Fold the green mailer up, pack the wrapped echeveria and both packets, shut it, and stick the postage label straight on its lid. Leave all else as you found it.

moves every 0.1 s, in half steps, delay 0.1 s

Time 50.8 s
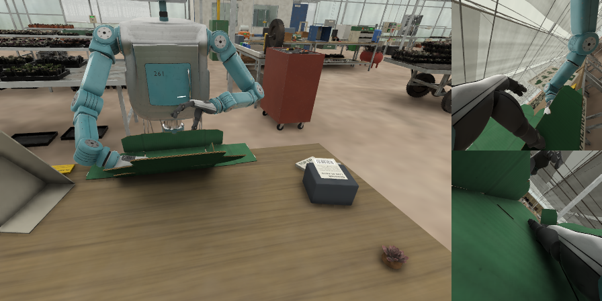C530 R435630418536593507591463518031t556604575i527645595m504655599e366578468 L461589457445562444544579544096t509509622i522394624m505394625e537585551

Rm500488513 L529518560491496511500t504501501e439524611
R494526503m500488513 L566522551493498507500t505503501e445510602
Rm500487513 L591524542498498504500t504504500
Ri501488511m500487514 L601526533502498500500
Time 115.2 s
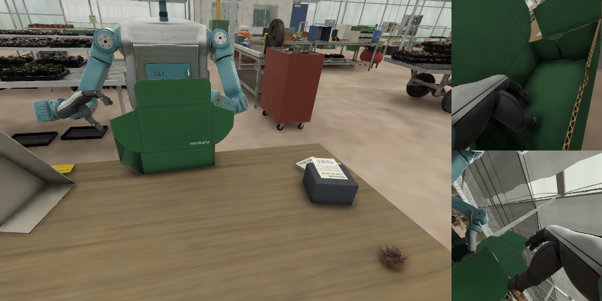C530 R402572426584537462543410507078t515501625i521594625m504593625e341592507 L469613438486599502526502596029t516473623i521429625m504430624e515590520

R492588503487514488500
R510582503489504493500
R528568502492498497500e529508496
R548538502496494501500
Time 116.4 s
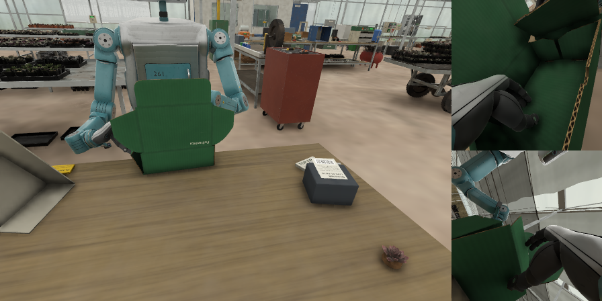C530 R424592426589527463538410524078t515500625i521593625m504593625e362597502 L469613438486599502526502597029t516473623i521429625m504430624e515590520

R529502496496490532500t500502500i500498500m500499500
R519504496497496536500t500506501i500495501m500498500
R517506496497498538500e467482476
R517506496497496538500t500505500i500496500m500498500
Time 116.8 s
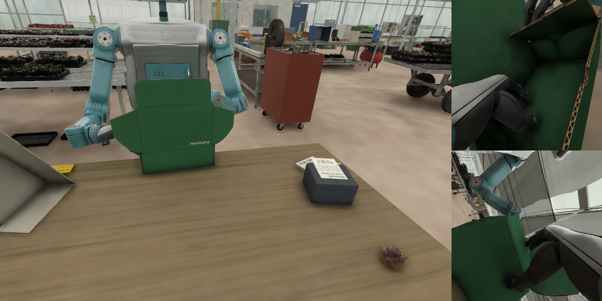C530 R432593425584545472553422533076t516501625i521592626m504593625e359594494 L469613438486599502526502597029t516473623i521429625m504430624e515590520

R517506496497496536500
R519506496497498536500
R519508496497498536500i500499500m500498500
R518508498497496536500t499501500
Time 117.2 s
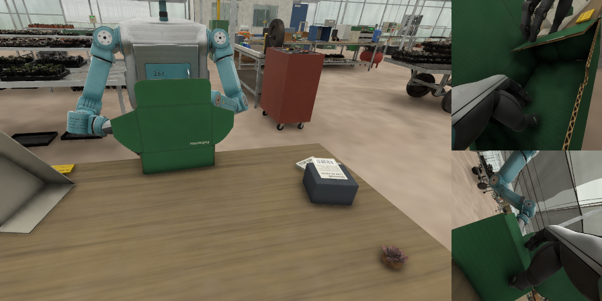C530 R435595425569566472572440535071t516504625i521588626m504591625e354590488 L469613438486599502526502597029t516473623i521429625m504430624e515590520

R518508498497496536500i500501500m500499500
R516508498496498532500t499500500
R514506498497498524500m500501500
R510504497500498512500t499501500i500501500
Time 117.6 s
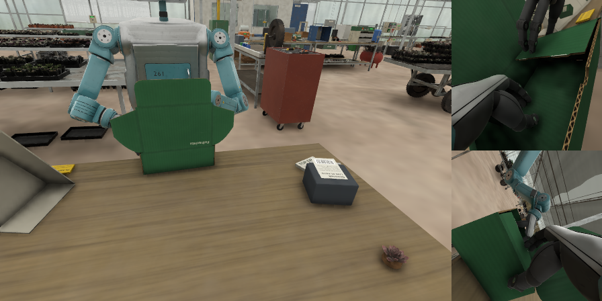C530 R437597424551581471584461538072t516502625i521588626m504589625e353585480 L469613438486599502526502597029t516473623i521429625m504430624e515590520

Rt499501500
R504502499500500500500
hold
hold
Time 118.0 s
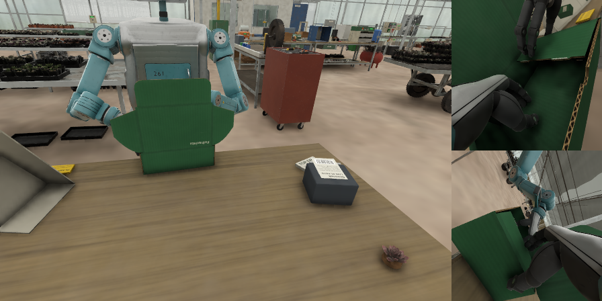C530 R438597424546584471586466538075t516500624i521589626m504590625e354584478 L469613438486599502526502597029t516473623i521429625m504430624e515590520

R502508496501504510500t499505501i500498500m500499500
R503514494499508520500t499508501i500497500m500498500
R503516492501510524500i500496500
R501518494503510525500t500507500m500498500
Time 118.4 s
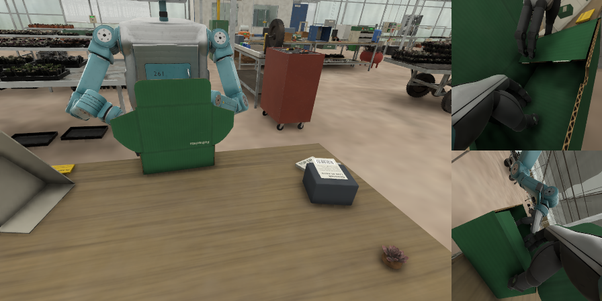C530 R438598424541586470588471536073t516502625i521589625m504590625e354583477 L469613438486599502526502597029t516473623i521429625m504430624e515590520

R501518494505508521500t500507500i500496500m500498500
R501516494506506517500t500507500i500495500m500497500
R499518494506504513500t500504500
R497518494507502511500t501504500i500495500m500497500
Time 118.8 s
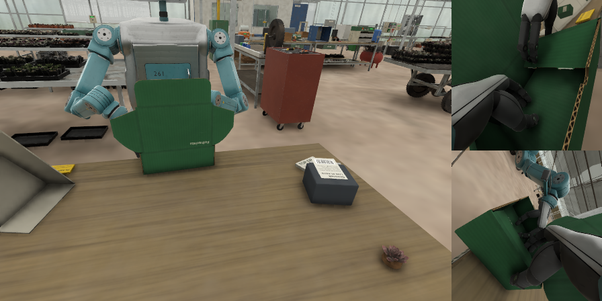C530 R437602423523593470595486529063t515508625i521587625m504587625e356581474 L469613438486599502526502597029t516473623i521429625m504430624e515590520

R495520493507502511500t501504500i500494500m500497500
R495520493507502509500t501504499m500497499
R495520495507502507500t500504499i500495500m500496499
R495520495505502505500t500504500i500495500m500496500
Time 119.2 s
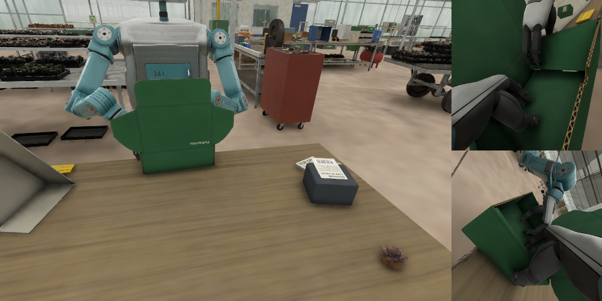C530 R436606422516596475596492527055t515513625i521582625m504583625e358580472 L469613438486599502526502597029t516473623i521429625m504430624e515590520

R499518496503502504500t500504500i500494500m500496500
R500512498t500504500m500496500
R500506498t500504500i500495500m500496500
Rt500505500i500495500m500496500
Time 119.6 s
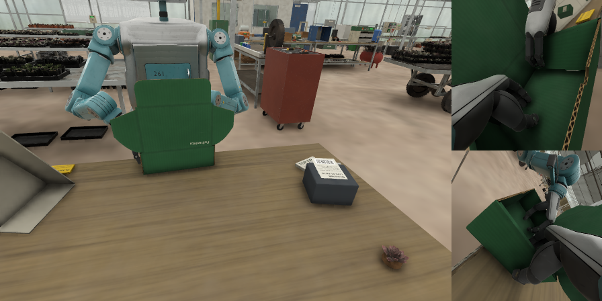C530 R435609422513597478596494526046t515517624i521577625m504579625e359579471 L469613438486599502526502597029t516473623i521429625m504430624e515590520

R500500498t500506499i500495499m500496500 L500500498500500500500
Rt500507499i500494499m500496500
Rt501509499i500493499m500496500
R502500500t501510498i500493499
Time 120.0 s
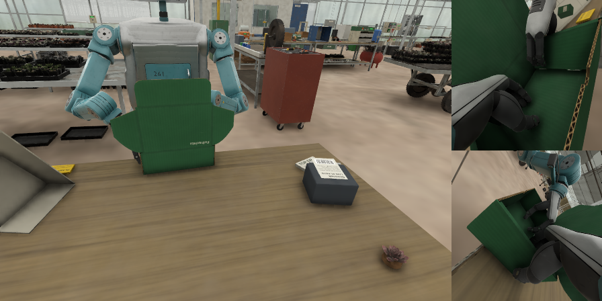C530 R435609421512597478596494526040t515519624i521575625m504574625e358580471 L469613437487599502526502597033t515477624i521429625m504430625e515590520

Rt501511498i500492499m500497499
Rt501512498i499492499m500496499
Rt501512498i499492499m500496499
R502502502t501512498
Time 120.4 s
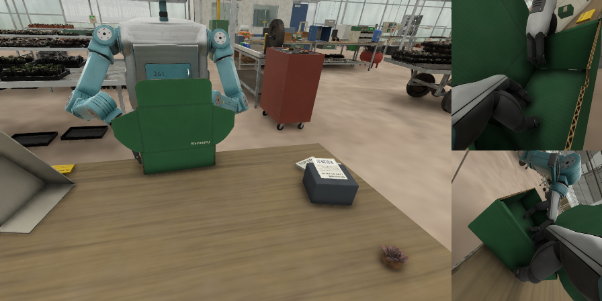C530 R435609421512597477596494526034t516522624i521571625m504571625e358579471 L469613437487599502526502597034t515478624i521429625m504429625e515589520

R501512504502500500500t500508498i500496499m500498500
R499518504t500504500i500498500
R499518504t500501500i501500500m500500501
R500516502t501500501m500501501
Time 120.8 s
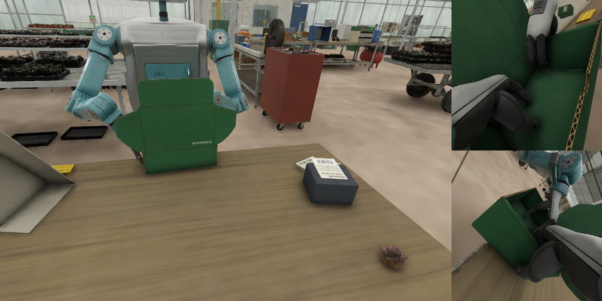C530 R435610422513597478596493526025t515527623i521567624m504567624e358580472 L469613438487599502526502597034t515478624i521429625m504429625e515589520

Rt501500500i500501500
Rt501499500m500501500
hold
Rt501499500
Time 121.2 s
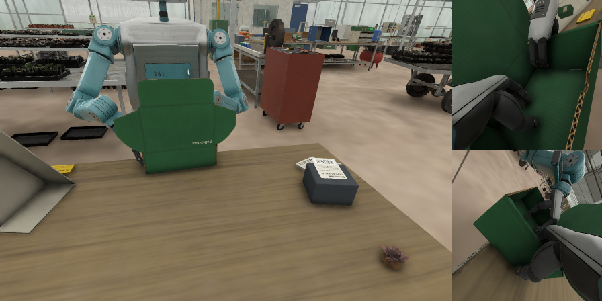C530 R435612422512597478596494526029t515524624i521569625m504569625e359580472 L469613438486599502526502597034t515478624i521429625m504429625e515589520

R498502500t501504500i500498500m500499500
R494502499t501511498i500492499m500496499
R492500497t501517496i500488498m500494499
R490500497500500498500t501519494i500485496m500493498
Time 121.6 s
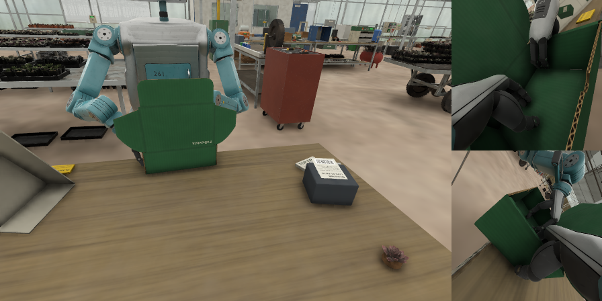C530 R435612422512597478596494526027t516527624i521568625m504569625e358580473 L469613438486599502526502597034t515478624i521429625m504429625e515589520

R490500497501500496500t502522492i499483494m500492497
R490500497503500494500t502523492i499482494m500492497
R490500497503498492500t502525491i499480493m500489496
R492498497501498490500t502524491i499480493
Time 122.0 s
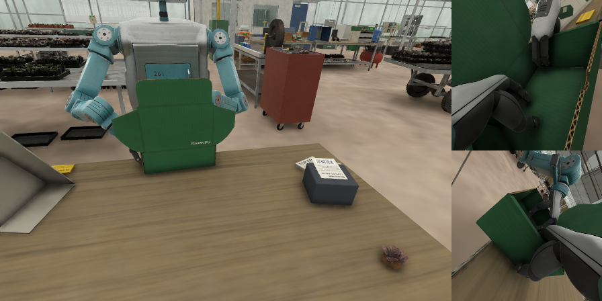C530 R433612422516597480596490526019t516531623i521565624m504566624e357581473 L469613438486599502526502596035t515478624i521429625m504428625e515589520

R492498497501498492500t502523491i499481493m500490497
R494498499501498494500t502519493i500485495
R494500499503498494500
R494500497t502514495
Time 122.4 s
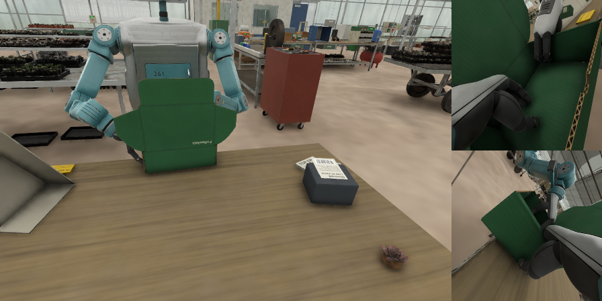C530 R432612421521596481595484528005t516539621i520558623m504559623e355581474 L469613438486599501526502596034t515478624i521429625m504429625e515589520

R494500497500500500500t501516494i499485495m501493498
Rt501518493i499484494m501492498
Rm500492497
Rt502520491i499483492m500492496
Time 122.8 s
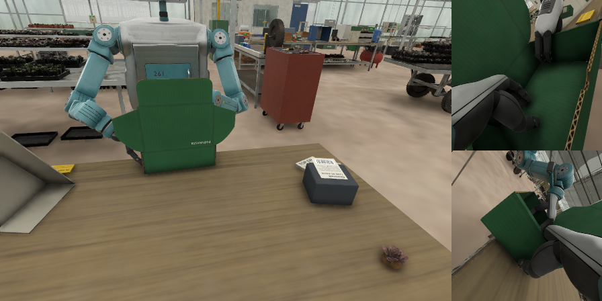C530 R431612421522596481595484528004t516539622i521557624m505559624e355581474 L469613438486599501526502596035t515478624i521429625m504428625e515589520

Rt501516494i499486494m500494497
R498500500496500499500t501512495i500489495
R496500501486500498500t501509497i501491497m500496498
R494500503476502497500t501508497
R496500503470504500500t500508497
